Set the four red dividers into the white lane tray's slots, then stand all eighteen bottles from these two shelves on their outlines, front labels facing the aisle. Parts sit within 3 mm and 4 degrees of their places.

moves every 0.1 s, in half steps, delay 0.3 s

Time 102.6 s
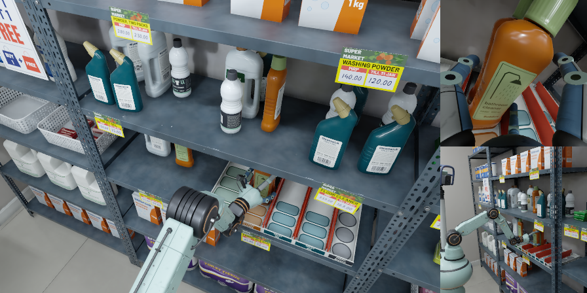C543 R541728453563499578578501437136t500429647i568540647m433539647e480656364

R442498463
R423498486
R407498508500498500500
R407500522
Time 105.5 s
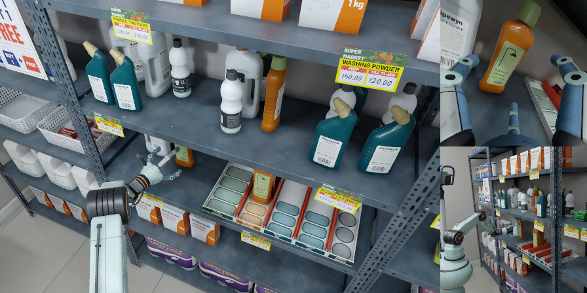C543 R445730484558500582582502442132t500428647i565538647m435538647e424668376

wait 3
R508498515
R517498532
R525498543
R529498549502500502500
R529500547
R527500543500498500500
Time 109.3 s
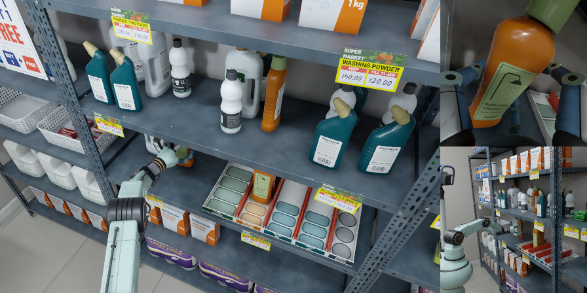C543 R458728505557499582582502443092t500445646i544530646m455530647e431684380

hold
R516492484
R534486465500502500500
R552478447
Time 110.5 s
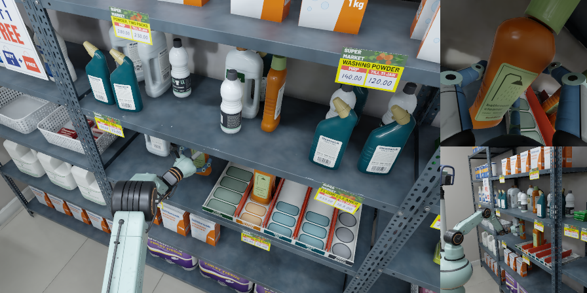C543 R480720483559498581581503441091t500446645i545530646m456531647e444657374

R574478428
R574480428500504500500
R572482431500504500500
R565486439
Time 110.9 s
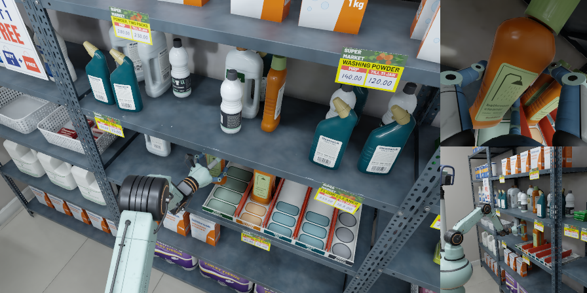C543 R496715467561498579579502439091t500447645i545530646m456531647e453646367

R556488444500504500500
R554492444
R554496446
R552504447500504500500
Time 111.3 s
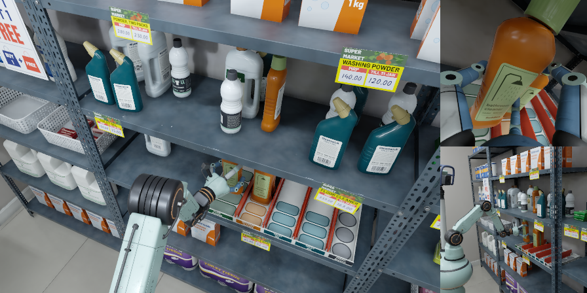C543 R512712451563499578578502437091t500447645i545530646m456531647e462638360

R546510451
R537520460
R529528471
R523536494
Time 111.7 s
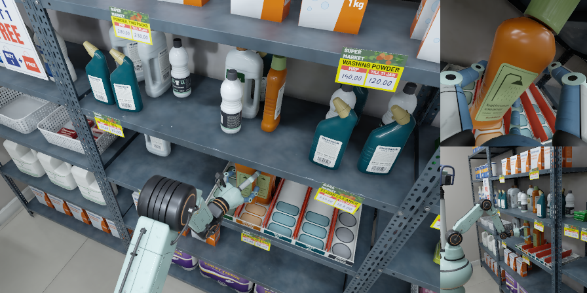C543 R524712439564499577577502436091t500447645i545530646m456531647e469635355

R518538516500502500500
R513534526
R510530523
R505516513
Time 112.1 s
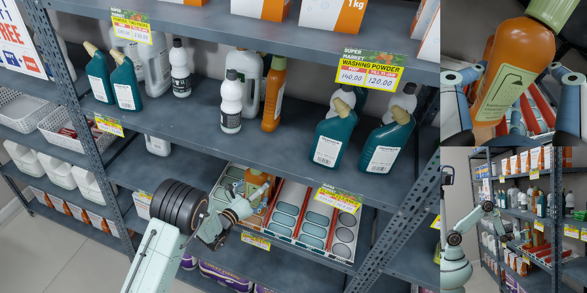C543 R531718433565499576576502435091t500447645i545530646m456531647e475639356

hold
hold
hold
hold
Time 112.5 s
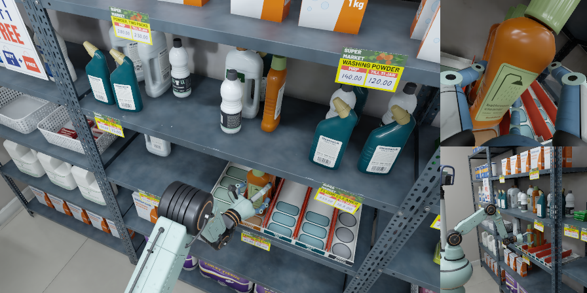C543 R533725438565499576576501435091t500447645i545530646m456531647e477646360

hold
hold
R503504506502498502500
R507510513502498504500
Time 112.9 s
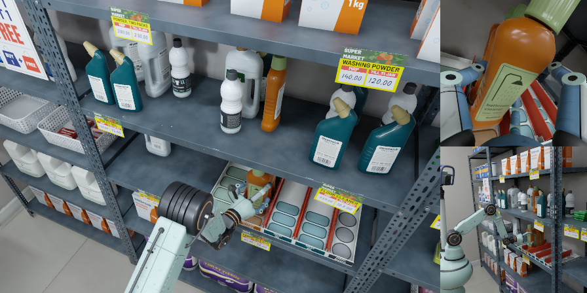C543 R533725438565499576576501435091t500447645i545530646m456531647e476646360

R505516511
R501516506
R502508504
hold
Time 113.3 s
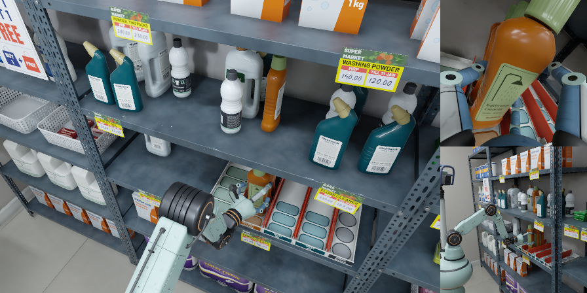C543 R534726440565499576576503435091t500447645i545530646m456531647e477648361

hold
R498498498
Rt500489500i509505500m490506500
Rt500483499i507504501m493504501
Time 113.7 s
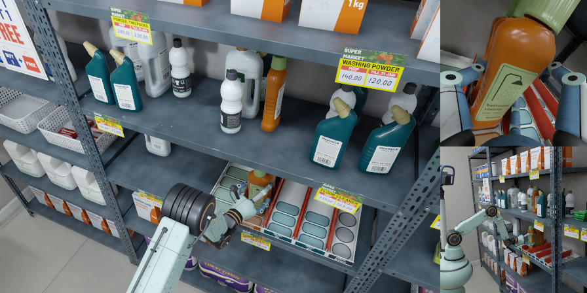C543 R534728441565499576576503435091t500447645i545530646m456531647e478650362

Rt500479497i508504501m492505501
Rt500483498i508504501m493504501
R500504500t500495500i507502501m494503501
Rt500504502i506501501m494503500
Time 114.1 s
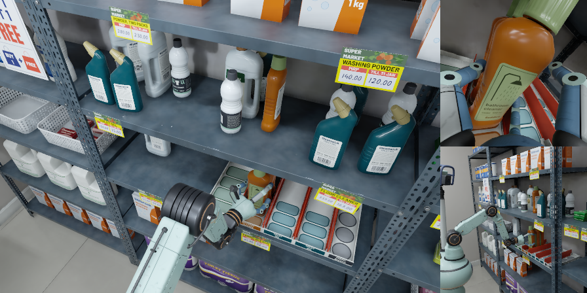C543 R534728441565499576576503435103t500439646i548532647m451534647e478650362

Rt500507502i506502501m494503500
Rt500505501i506504500m494504500
Ri506504500m494503500
Rt500501501i507503499m492502499
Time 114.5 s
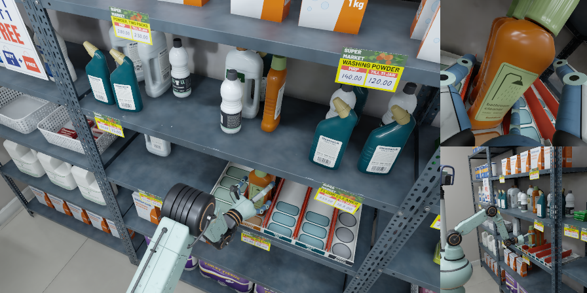C543 R534728440565499576576503435124t500426645i557536648m444538648e478650362

Rt500500501i507502499m492500499
Ri506501499m494499499
Ri503500499
R498500498
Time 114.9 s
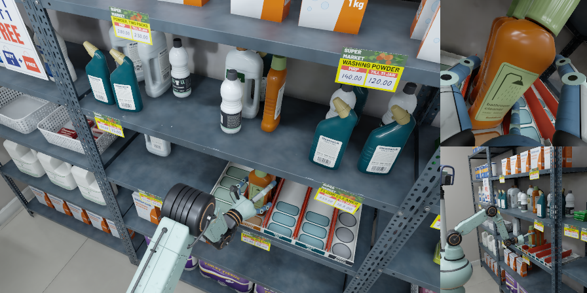C543 R534728440565499576576503435133t500431646i565541648m435543648e478650362

R486500482i501499500
R474498465
R465496454502498500500
R459490449500496500500
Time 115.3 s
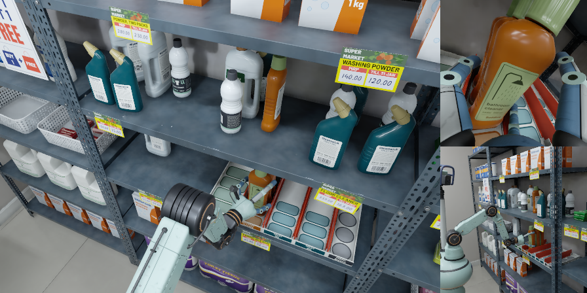C543 R534729440565499576576503435139t500431646i570541647m430542647e478650362

R459468447500490500500
R463442448500484498500
R471424451500478498500
R475412455500474500500
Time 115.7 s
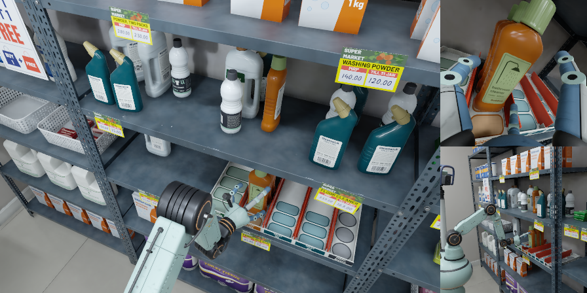C543 R527728431563500577577504437139t500431647i571541647m430542647e476645360

R478408459500470500500
R480408464500470498500
R483410468500472498500
R486412476500474500500
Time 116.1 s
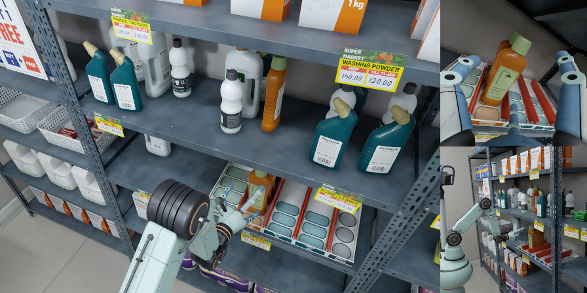C543 R519712420551499586586503449139t500431647i571541647m430542647e475629347

R488410483500474500500
R487408487500472498500
R489404489500470498500
R489400491500470500500
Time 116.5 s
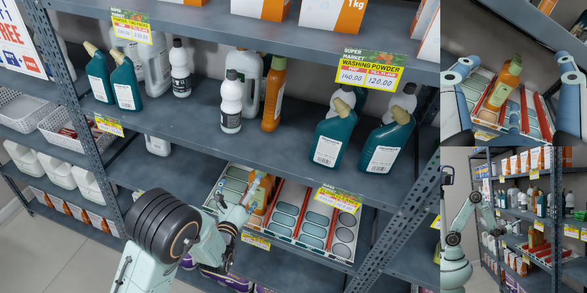C543 R514693413532500595595502468139t500431647i571541647m430542647e471614327

R489398495500470500500
R490400499500470498500
R493408507500470498500
R498416516500472500500
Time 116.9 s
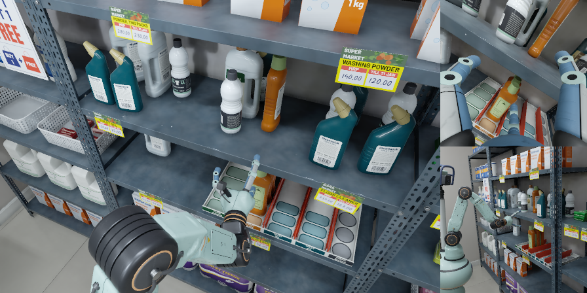C543 R511672411510500599599502490139t500431647i571541647m430542647e463606312

R506428535500472500500
R514442554502472498500
R518458572502472498500
R520470579500476500500
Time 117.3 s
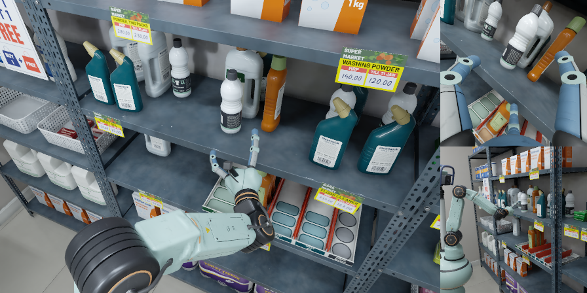C543 R509651412489500599599501511139t500431647i571541647m430542647e459604306

R513482566500484500500
R505490545502492500500
R502494520
R502498504502500500500
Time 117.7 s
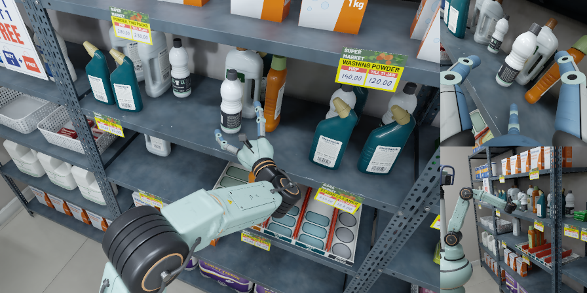C543 R512641426469501595595500531139t500431647i571541647m430542647e469609315

hold
R500500500
Rt500505500i499499499m500499499
Ri498499499m501499499
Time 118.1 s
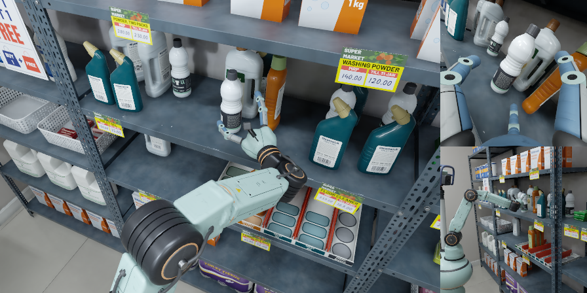C543 R513640432465501594594500535139t500431647i571541647m430542647e473612320

Ri497499500m501499499
Rt500502500i495497500m504498500
Ri494497501m505497501
Ri494496500m506496500
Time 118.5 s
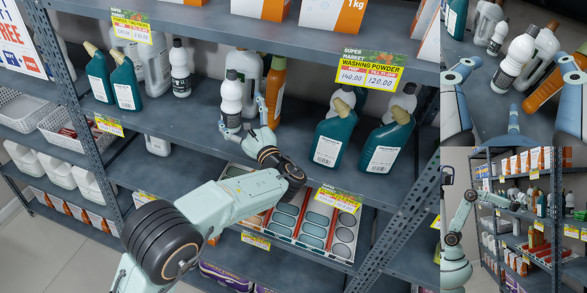C543 R513640432465500594594500535133t500436647i569540646m431540646e473612320

Rt500499500i493496500m506496500
Ri494496500m506496500
Rt500498500i495497500m506497500
hold
hold
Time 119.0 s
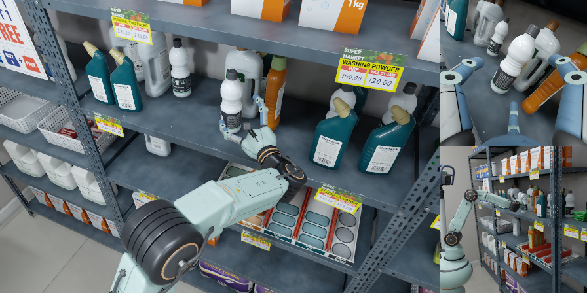C543 R513640432465500594594500535122t500436647i561535647m438536647e473612320

hold
hold
R500500518
R500500538
R500502554500502500500
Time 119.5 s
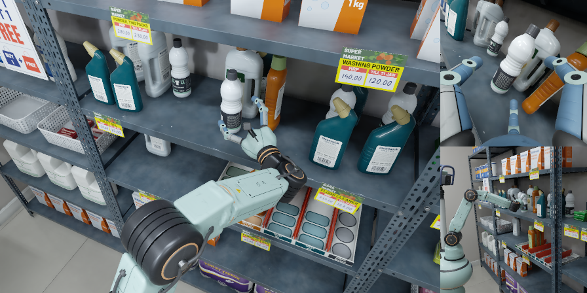C543 R513640432465500594594500535115t500435647i557532647m443533647e473612320

R499502560
R494502558498502500500
R490500553
R487498547
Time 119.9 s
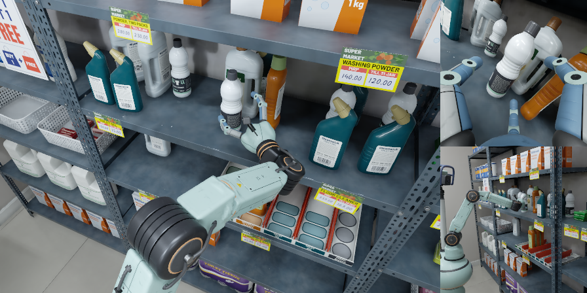C543 R513640439466500594594500534115t500434647i557532647m443533647e475614323

R487500543
R488500537
R489502531
R494500517
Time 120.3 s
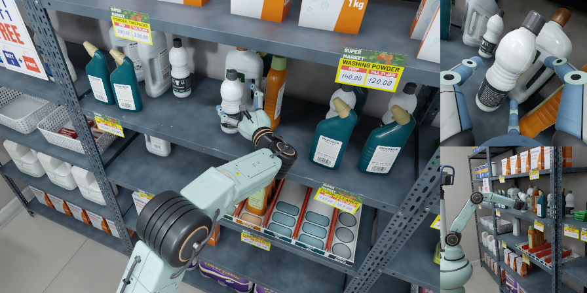C543 R511640451466501594594500534115t500434647i557532647m443533647e476618330

hold
hold
Rt500509500i492496500m508495500
Rt500530501i481489501m519489501
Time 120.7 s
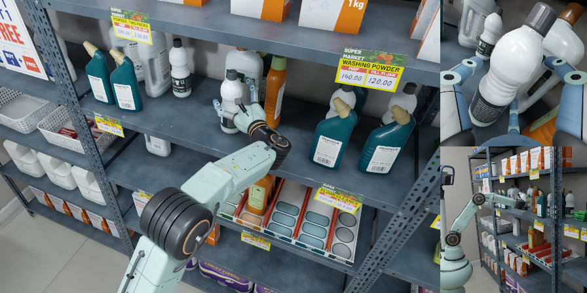C543 R509640458466501594594500534115t500434647i557532647m443533647e477620334

Rt500530500i481489500m519489500
Rt500523499i486492499m514492499
Rt500527494i489493498m511492498
Rt500530493i486489497m514488497
Rt500531491m512488497
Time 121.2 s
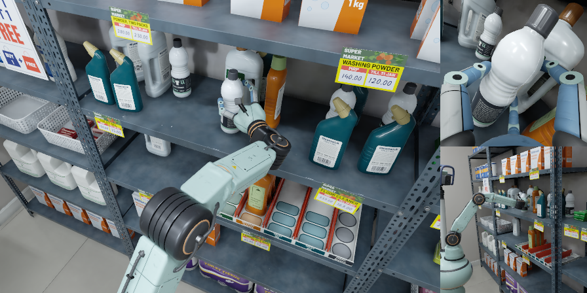C543 R509640458467501594594500534082t500454648i543526648m457526648e476620334

Rt500532490i489487498m511487498
Ri490486498m510486498
Rt500532489m509485498
hold
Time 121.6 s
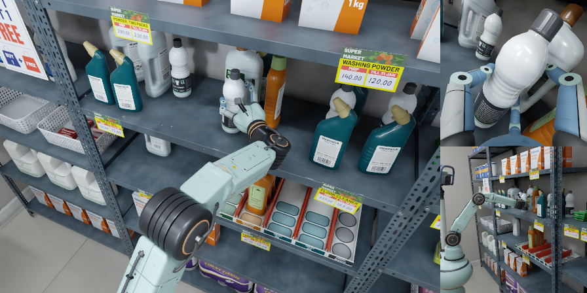C543 R509640458467501594594500533077t500459648i540529647m460529647e476620334

hold
R500498500
R500494500502500498500
R500488500
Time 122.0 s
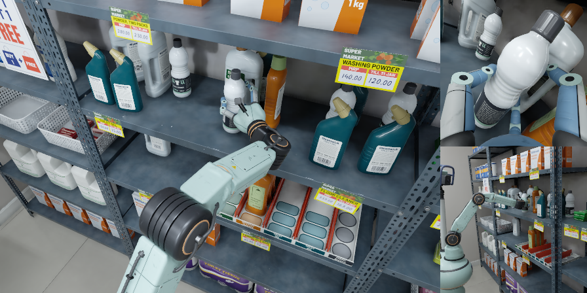C543 R509640458467501594594500533076t500462648i540530647m460530647e476620334

R498480498502500498500
R496472496
R494470495502500498500
R496478498
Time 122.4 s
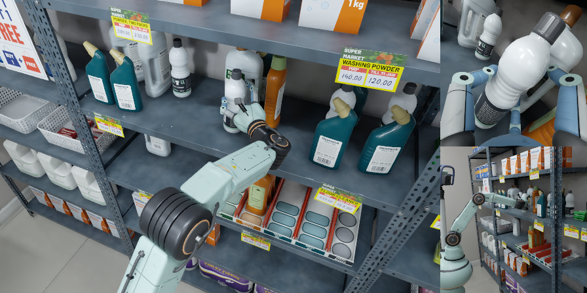C543 R509639458467501594594499533076t500464647i539531647m459530647e476620333

R498490498500500498500
hold
hold
R500498496500508500500
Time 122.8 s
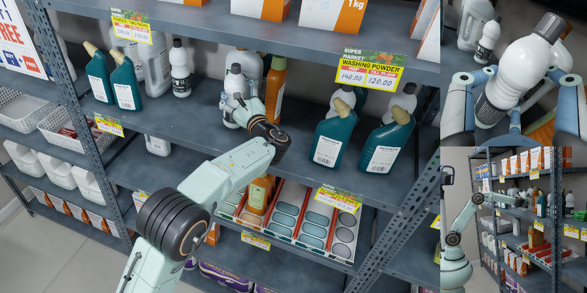C543 R508634457467500594594497533076t500464647i539531646m459530647e475619332

R499498492500516500500
R498496484500524500500
R500496480500530500500
R500496478500532500500
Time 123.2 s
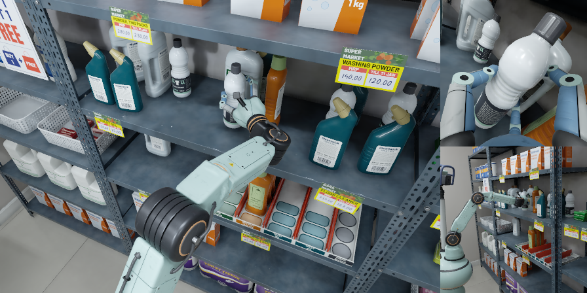C543 R509634457469500595595497531076t500464647i539531646m459530647e474618331

R500498480500534500500
R500498480500536500500
R500498480500536500500
R500496480500534500500
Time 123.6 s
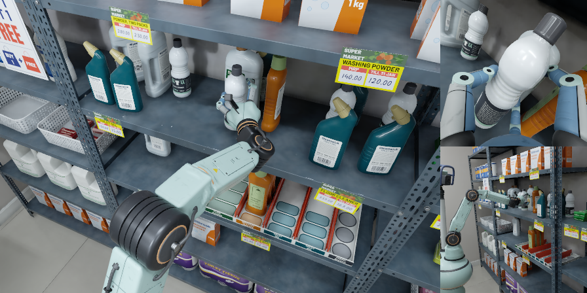C543 R509634454489500599599496511076t500464647i539531646m459530646e466611324

R500496480500532500500
R500498482500530500500
R500498486498528500500
R500496486500526500500
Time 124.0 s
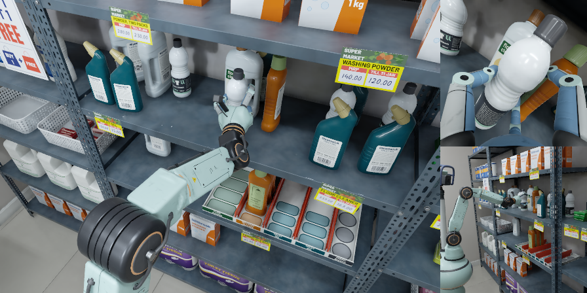C543 R510633449516499599599496484073t500465647i537531646m460530646e458606317

R500496486500524500500
R502496486500526500500
R502496486500526500500
R502498486500528500500
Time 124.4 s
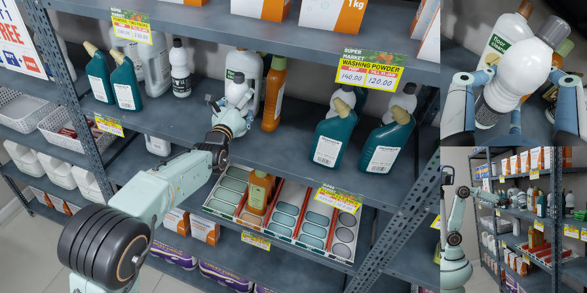C543 R511633446536499593593496464073t500465647i536532646m460530646e453605314

R502498484500530500500
R502498482500534500500
R504498480500536500500
R504498480498536500500
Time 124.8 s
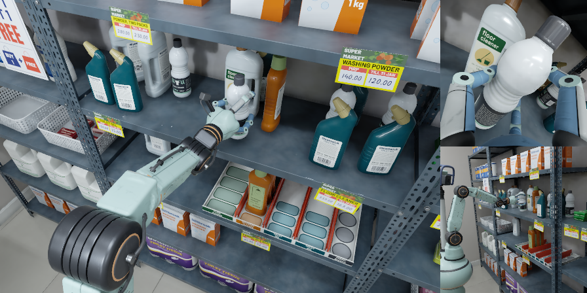C543 R511633443554499584584496446073t500465647i536532646m460531646e451604313

R502498480498536500500
R502498482500534500500
R502498484500532498500
R501502488500524498500
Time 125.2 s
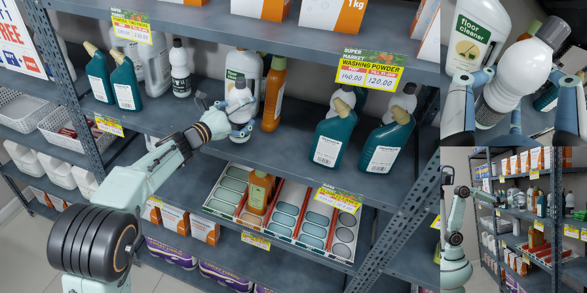C543 R512633438573499568568496427074t500465647i536533646m460531646e449605316

R501508492500516500500
R500514496500510500500
R500518498
R500520498
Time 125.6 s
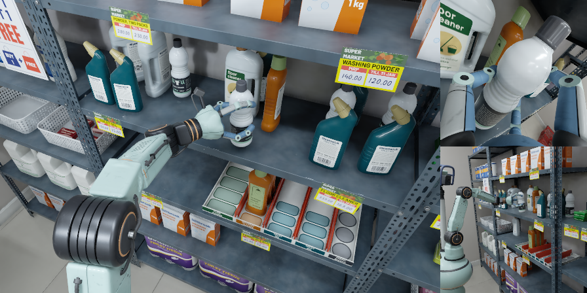C543 R513633434587498550549495413073t500465647i536533646m460531646e448607322

R500518498
R500510500
hold
R500506500
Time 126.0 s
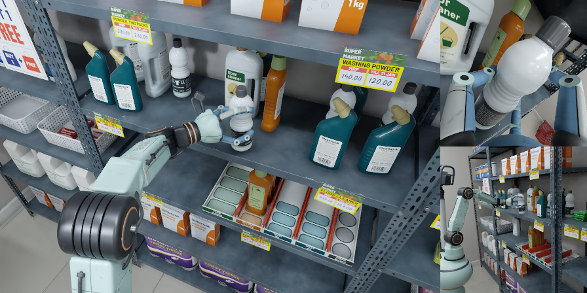C543 R513637434589498546546495411073t500465647i536533646m460531646e448608325

hold
hold
hold
hold
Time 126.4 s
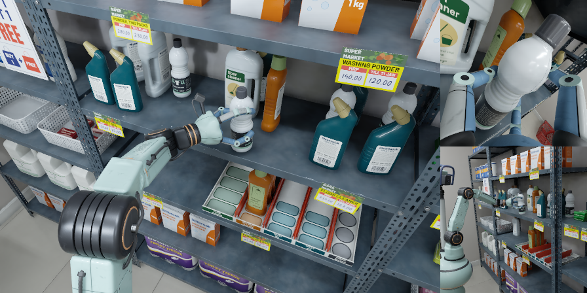C543 R514638434589498546545496411072t500466647i537531646m461531646e448608325

Rt500478499i515509500m486508500
Rt500474499i512507501m489506501
Rt500471499i516510499m486508500
Rt500483498i511505500m490504500
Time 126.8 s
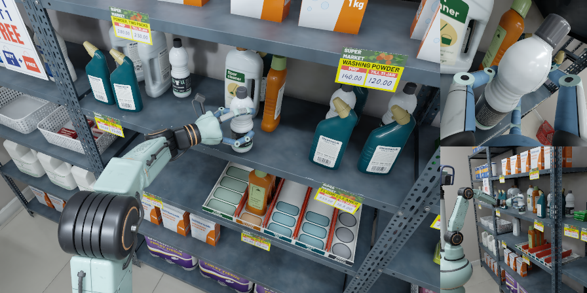C543 R514638434589498546545496411072t500466647i537531646m461531646e448608325

R500502500t500501500i509501501m492502501
Rt500509500i507498501m493499501
Rt500510501i507498501m493499501
Ri507499500m493500500
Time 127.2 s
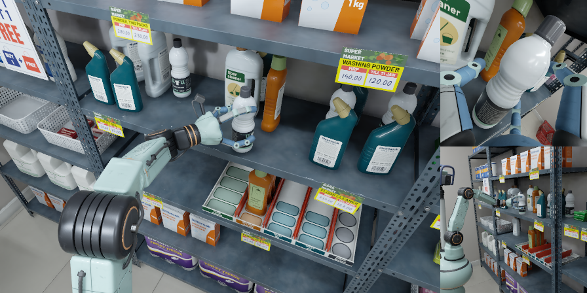C543 R513638434589498546546496411112t500437646i552540647m448538647e448608325

Ri507501500m493501500
Rt500501500i507502499m493502499
Ri506502499m493503499
Ri504502499
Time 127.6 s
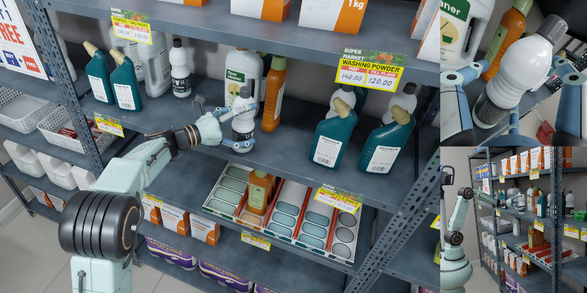C543 R514639434589498546546495411116t500446646i562538648m438537648e448608325

R496500498t500501500
R479500486
R461500474t500502500i501500500
R451498470498500500500
